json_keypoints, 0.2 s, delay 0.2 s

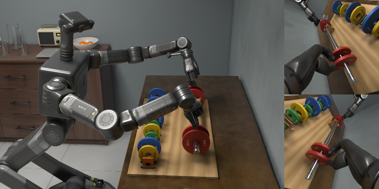R 662 -217 180, 35 2 -94, -2 100 2, 19, tips 15 30 124, 24 63 126, 6 64 125, -10 43 57, -22 42 52. L 660 258 175, 34 -2 -94, 0 100 -2, 18, tips 15 -30 123, 24 -63 125, 7 -64 126, -10 -42 57, -22 -41 52. Base. Camera 615 -1563 951, -12 90 -42, 99 11 -3
{"right": {"points": [620.7, -220.1, 293.0, 662.7, -236.6, 180.1, 661.7, -198.0, 180.7], "thumb": [15.2, 30.0, 123.8], "index": [23.9, 63.1, 125.7], "middle": [6.1, 64.2, 125.3], "ring": [-10.0, 42.6, 57.2], "little": [-22.2, 41.5, 52.1]}, "left": {"points": [619.0, 260.1, 287.6, 660.1, 276.8, 174.5, 659.9, 238.5, 175.2], "thumb": [14.8, -30.0, 123.4], "index": [23.9, -62.8, 125.3], "middle": [6.5, -63.6, 125.6], "ring": [-9.8, -42.3, 56.7], "little": [-21.9, -40.7, 51.6]}, "base": [0.0, 0.0, 0.000]}

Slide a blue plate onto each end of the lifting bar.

{"right": {"points": [571.1, -159.5, 303.8, 612.9, -177.1, 190.9, 612.0, -136.7, 191.5], "thumb": [15.2, 29.0, 124.8], "index": [23.7, 65.6, 125.6], "middle": [6.1, 64.2, 125.2], "ring": [-9.9, 41.5, 63.3], "little": [-22.1, 40.6, 57.4]}, "left": {"points": [578.4, 269.1, 304.7, 619.2, 287.3, 191.4, 619.0, 246.3, 192.2], "thumb": [14.8, -28.9, 124.0], "index": [23.9, -64.8, 125.3], "middle": [6.5, -64.9, 125.7], "ring": [-9.7, -40.1, 65.5], "little": [-21.4, -39.6, 58.4]}}
